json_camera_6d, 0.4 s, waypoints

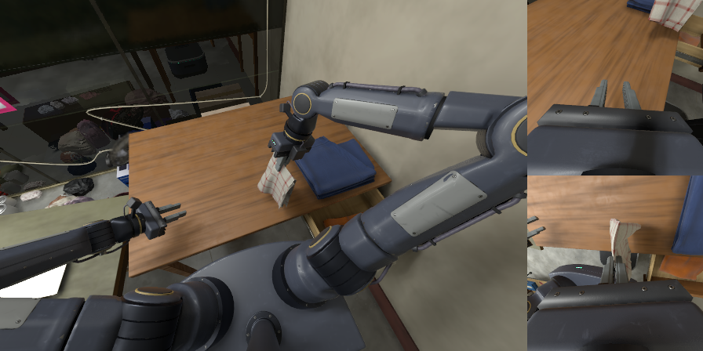R 51 -27 584, -24 60 76, 89 -19 42, 3. L -292 120 673, 61 -17 77, 68 62 -40, 28. Base. Head -17 57. Camera 1504, 0 -54 -84
{"right": {"position": [0.051, -0.027, 0.584], "rotation": [-0.399, -0.774, 0.492, 0.886, -0.187, 0.424], "gripper": 0.003}, "left": {"position": [-0.292, 0.120, 0.673], "rotation": [0.413, -0.766, -0.492, 0.678, 0.620, -0.396], "gripper": 0.028}, "base": [0.000, 0.000, 0.000], "head": [-0.300, 1.001]}

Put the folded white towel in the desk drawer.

{"right": {"position": [0.181, 0.055, 0.557], "rotation": [-0.442, -0.755, 0.485, 0.824, -0.129, 0.551], "gripper": 0.000}, "left": {"position": [-0.292, 0.121, 0.673], "rotation": [0.413, -0.766, -0.493, 0.678, 0.620, -0.396], "gripper": 0.028}, "base": [0.000, 0.000, 0.000], "head": [-0.300, 1.001]}
